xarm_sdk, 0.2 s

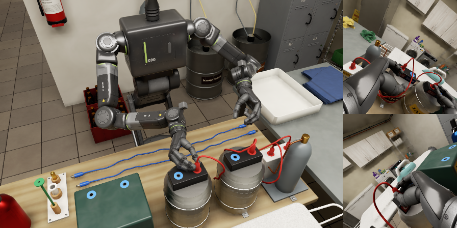R 655 -69 291, 90 39 -19, 42 -90 14, 7, tips 21 39 122, 23 63 127, 5 59 126, -10 43 56, -22 42 51. L 545 166 323, 50 -79 -36, -85 -53 0, 29, tips 15 -24 125, 23 -69 126, 6 -68 126, -10 -40 66, -21 -39 60. Base. Camera 1150 -304 1002, -71 23 -67, 34 94 -3
right.set_servo_cartesian([654.7, -69.2, 291.0, 144.9, -76.3, 59.3])
right.set_gripper_position(61)
right.move_thumb(20.9, 39.2, 122.4)
right.move_index(23.2, 63.0, 127.0)
right.move_middle(5.2, 59.3, 125.9)
right.move_ring(-10.0, 43.0, 55.8)
right.move_little(-21.8, 41.8, 50.9)
left.set_servo_cartesian([544.9, 165.8, 323.4, 179.6, -68.9, -57.5])
left.set_gripper_position(259)
left.move_thumb(14.9, -24.4, 124.6)
left.move_index(23.1, -68.7, 125.9)
left.move_middle(6.4, -68.5, 125.6)
left.move_ring(-9.6, -40.2, 65.7)
left.move_little(-21.1, -38.8, 59.7)
base.move(0.0, 0.0, 0.0)

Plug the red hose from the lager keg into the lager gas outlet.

right.set_servo_cartesian([654.5, -67.6, 286.0, 144.3, -76.8, 60.1])
right.set_gripper_position(0)
right.move_thumb(21.0, 44.1, 120.4)
right.move_index(22.9, 59.5, 126.0)
right.move_middle(5.3, 56.3, 124.4)
right.move_ring(-10.1, 43.3, 55.6)
right.move_little(-21.4, 41.8, 50.9)
left.set_servo_cartesian([532.6, 173.4, 318.2, 182.8, -65.7, -61.5])
left.move_thumb(15.2, -24.2, 124.8)
left.move_index(23.1, -68.6, 125.9)
left.move_ring(-9.7, -40.2, 65.2)
left.move_little(-20.9, -38.8, 59.7)
